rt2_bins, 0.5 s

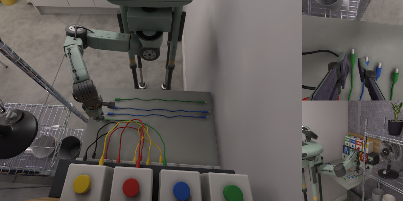R 594 -225 69, 1 -8 -100, -100 -9 0, 21. Base. Camera 865 54 802, -45 -4 -89, -6 100 -2

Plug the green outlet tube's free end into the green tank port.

0 128 126 94 128 128 130 209 128 128 128
